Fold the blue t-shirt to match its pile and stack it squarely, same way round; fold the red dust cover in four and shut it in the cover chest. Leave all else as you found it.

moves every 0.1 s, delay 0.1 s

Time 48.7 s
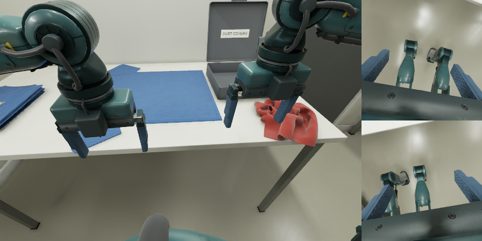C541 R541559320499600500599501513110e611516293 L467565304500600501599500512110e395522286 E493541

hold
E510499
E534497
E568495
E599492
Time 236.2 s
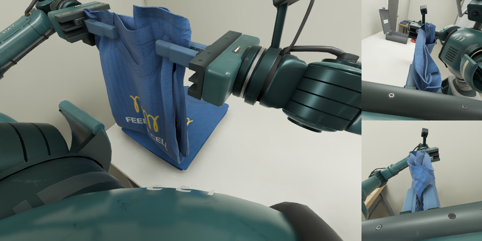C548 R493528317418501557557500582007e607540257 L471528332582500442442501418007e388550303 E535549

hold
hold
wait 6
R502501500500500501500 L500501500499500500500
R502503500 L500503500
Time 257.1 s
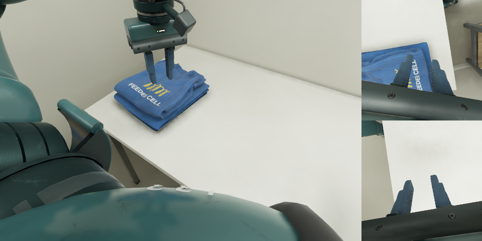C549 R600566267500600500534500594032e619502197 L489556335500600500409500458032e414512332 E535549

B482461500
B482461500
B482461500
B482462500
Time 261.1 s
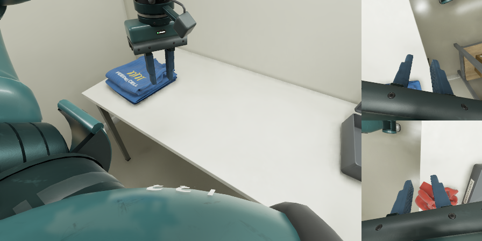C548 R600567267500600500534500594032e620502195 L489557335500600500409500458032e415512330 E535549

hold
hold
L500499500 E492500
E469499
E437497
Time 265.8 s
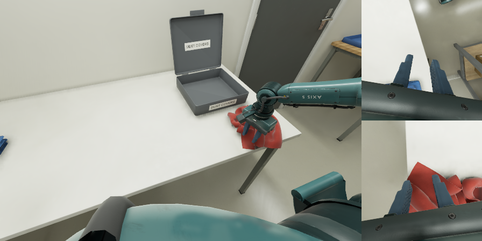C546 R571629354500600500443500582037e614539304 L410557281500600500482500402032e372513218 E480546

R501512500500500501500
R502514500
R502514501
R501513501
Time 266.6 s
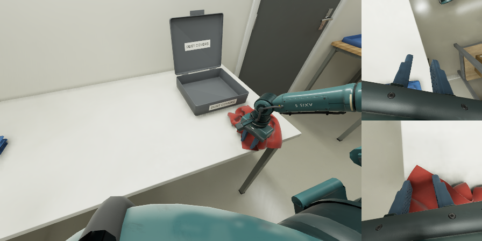C546 R572641355500600500443500582037e611542308 L410557281500600500482500402032e372513218 E480546

R500505500
R500503499
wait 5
R501502499
hold
hold
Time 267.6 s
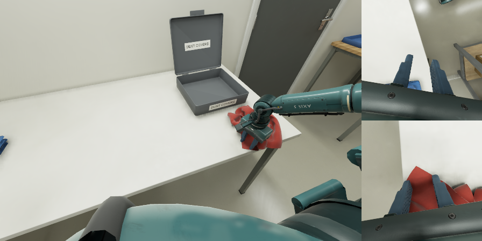C546 R572641355500600501443499582037e611542308 L410557281500600500482500402032e372513218 E480546

hold
R500503499
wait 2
R501503499499500500490
R501502499499500500490
R501503499499500500490
R500503499500500500490
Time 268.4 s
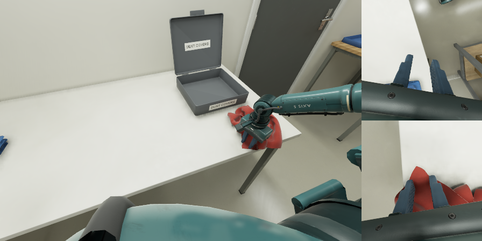C546 R572641355499600500443499582023e610542308 L410557281500600500482500402032e372513218 E480546

R501502499500500500490
R501503499499500500491
R501503499499500500494
hold
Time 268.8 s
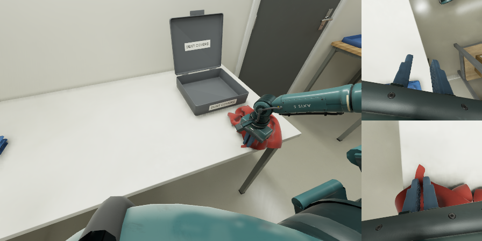C546 R572641355499600500443499582003e610542308 L410557281500600500482500402032e372513218 E480546

R501503499500500499495
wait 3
R500502499
hold
hold
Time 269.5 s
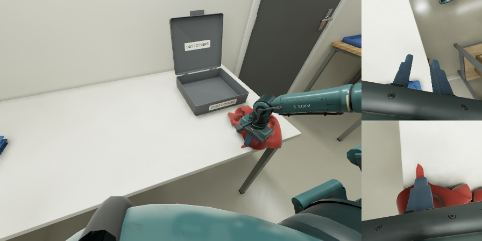C546 R572641355500600500443500582000e610542308 L410557281500600500482500402032e372513218 E480546

R501503499
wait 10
R500497500
R499492501
R497485502
R496480502
R494477503
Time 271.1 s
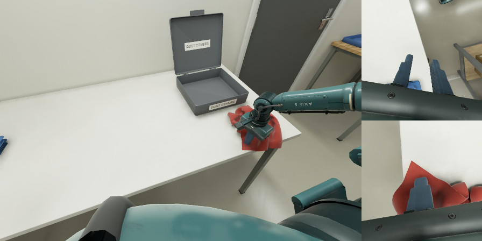C546 R572638355500600500443500582000e611541307 L410557281500600500482500402032e372513218 E480546

R493476504
R492474504
R491474504
R489474504
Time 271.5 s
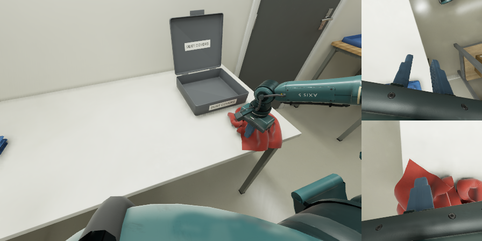C546 R569627357500600500443500582000e612539306 L410557281500600500482500402032e372513218 E480546

R487473504
R485473505
R484473505
R487478504e494491506
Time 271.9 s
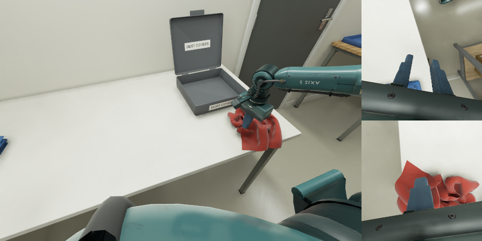C546 R563615359500600500443500582000e612536306 L410557281500600500482500402032e372513218 E480546

R490485503
R495492501
R499498500
hold
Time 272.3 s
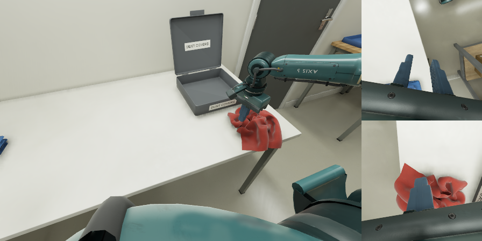C546 R559608360500600500443500582000e610534308 L410557281500600500482500402032e372513218 E480546

hold
R503504500500504500540
R506508499500507500540
R511513499500511500540
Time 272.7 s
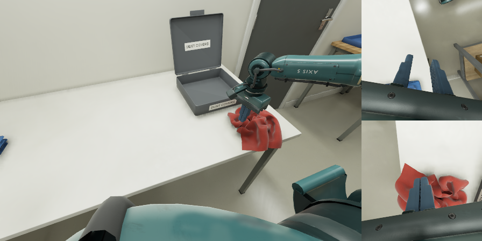C546 R560609360500600500446500584005e610534308 L410557281500600500482500402032e372513218 E480546

R514516499500515500537
R514519498500517500500
R514520498500518500500
R513519498500519500500
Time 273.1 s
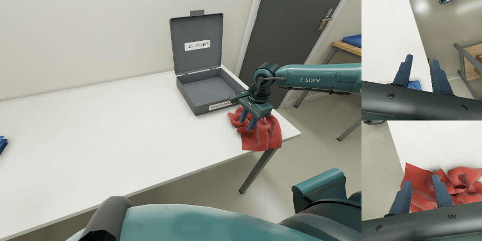C546 R566618359500600499470500595045e612537306 L410557281500600500482500402032e372513218 E480546

R510519499500519500500
R508519499500519499500
R505519499500518499500
R502519499501514500500
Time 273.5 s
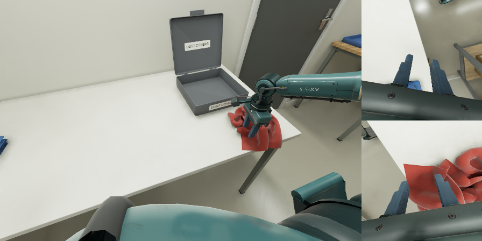C546 R570625358500600499495501600046e612538306 L410557281500600500482500402032e372513218 E480546

R501518500501510500500
R501517500500506500500
R500517500500504500500e494501507
R499516500500504500500
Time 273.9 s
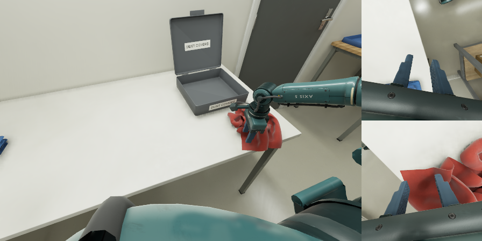C546 R570633358500600500509500600046e611540307 L410557281500600500482500402032e372513218 E480546

R499514500500504500500
R500512499500503500500
R500508500500502500500
hold
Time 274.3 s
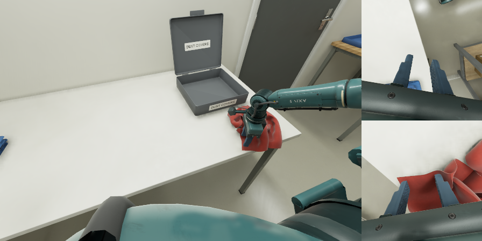C546 R570639358500600500514500599046e609542310 L410557281500600500482500402032e372513218 E480546

hold
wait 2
R500501500
R500502500
R500503500
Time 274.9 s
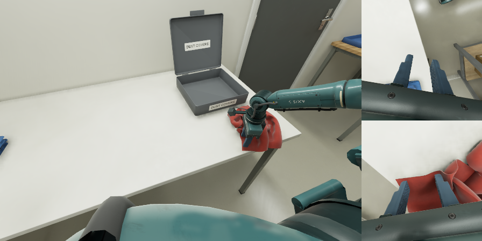C546 R570640359500600500515500599046e608542310 L410557281500600500482500402032e372513218 E480546

R500503500
R500503500
R500504499
R500504499
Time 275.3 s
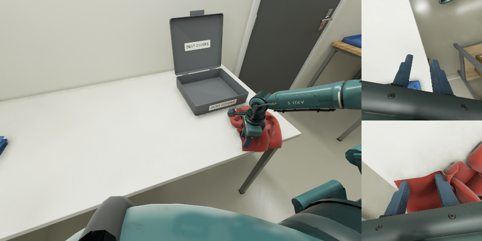C546 R570641359500600500515500599046e608543311 L410557281500600500482500402032e372513218 E480546

R500503500
R500504500
hold
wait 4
R501503499499500500490
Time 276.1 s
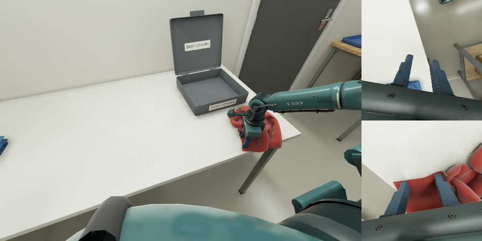C546 R570642359500600500515500599046e608543311 L410558281500600500482500402032e372513218 E480546

R501503499499500500490
R500503500500500500490
R500503499500500500490
R501503498499500500490
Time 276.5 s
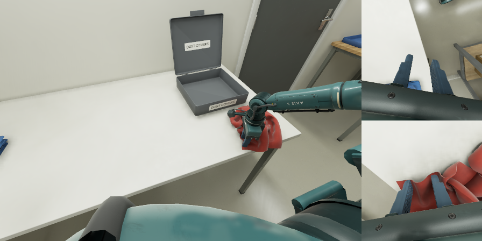C546 R570641359500600500515500599034e608543311 L410558281500600500482500402032e372513218 E480546

R501504499499500500490
R501504499499500500490
R501503498499500500492
R501504498500500500493
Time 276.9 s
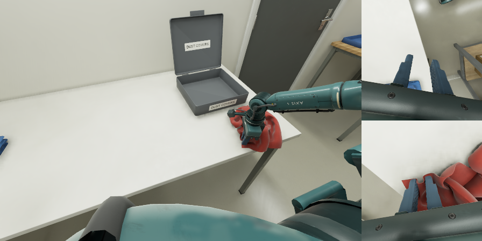C546 R570642359500600500515500599013e608543311 L410557281500600500482500402032e372513218 E480546

R501504499500500500494
R501504499499500500494
R501503499499500500495
hold
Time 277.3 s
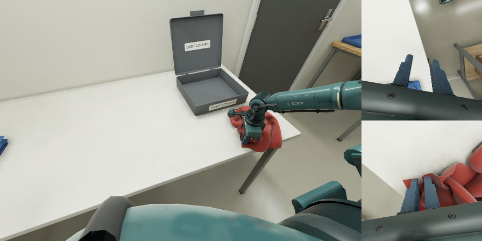C546 R570642359500600500515500599010e608543311 L410557281500600500482500402032e372513218 E480546

R501504499
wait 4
R501503499
hold
hold
R501504499
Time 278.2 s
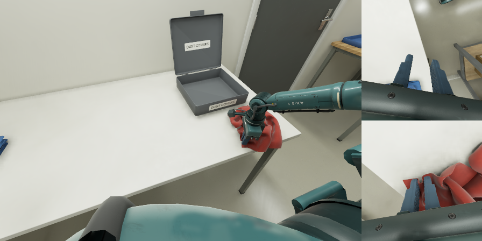C546 R570642359500600500515500599010e608543311 L410557281500600500482500402032e372513218 E480546

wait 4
R500499500
R500498499500499499500
R500494500
R500489500500499499500
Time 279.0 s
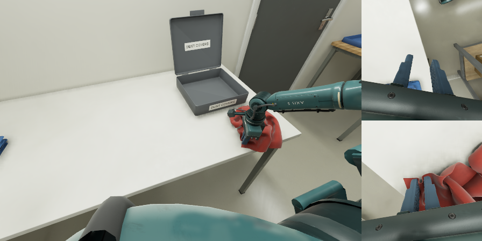C546 R570641358500600500514500599010e608543311 L410557281500600500482500402032e372513218 E480546

R499484501500498499500
R498481501500497499500
R498478501500497499500
R497474502500497499500
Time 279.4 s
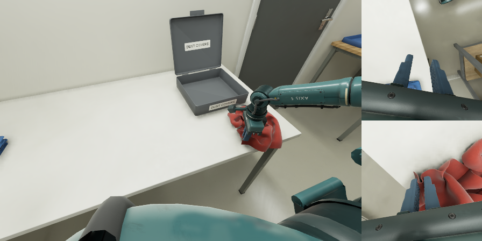C546 R569633359502600500511500599010e609541309 L410557281500600500482500402032e372513218 E480546

R497471502499497499500
R496469502499497499500
R495467502500496499500
R494466502500495498500
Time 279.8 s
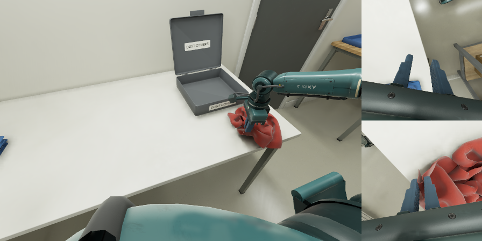C546 R568620359503600500506500600010e611538307 L410557281500600500482500402032e372513218 E480546

R493464503500492497500
R492464503501488496500e497487502
R491463503501487496500
R490461503501486496500
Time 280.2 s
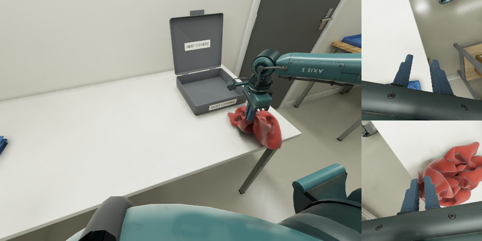C546 R565604360507600502491499600010e611533307 L410557281500600500482500402032e372513218 E480546

R488461503500486495500
R487461503501486495500
R486461503501487496500
R485460503501487496500
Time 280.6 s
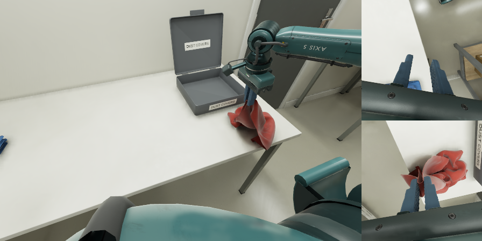C546 R559586361513599505471499596010e609528309 L410557281500600500482500402032e372513218 E480546

R484460503501486495500
R484462503501486495500
R483463503502485496500
R482462502503484496500e488481505
